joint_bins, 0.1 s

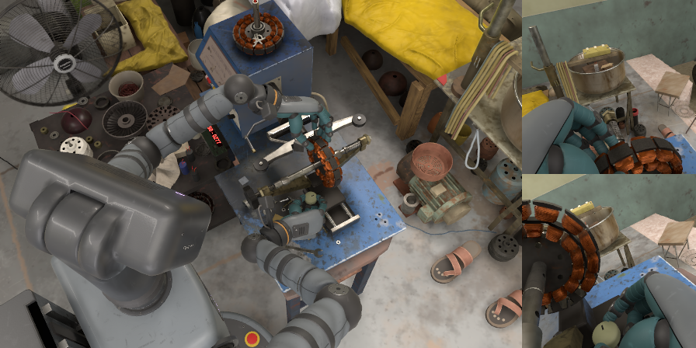R joints 58 -6 -121 80 -6 -83 -172, 448 136 730, 57 63 -53, 74 -67 0, 10, tips 13 31 123, 15 68 126, 6 43 67, -10 40 59, -21 39 54. L joints 23 41 -9 103 64 -66 19, 504 184 874, 6 -50 -86, -98 12 -14, 25, tips 15 -28 124, 21 -68 126, 4 -68 126, -12 -66 121, -27 -64 109. Torso joints 662. Camera 114 -250 1747, 24 44 -87, 82 -58 -7

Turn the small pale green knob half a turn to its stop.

119 120 135 115 126 120 128 0 128 128 128 128 128 128 128 128 128 128 128 128 128 129 127 128 128 128 128 128 128 128 27 128 128 128 128 128 128 128 128 128 128 128 128 128 128 128 128
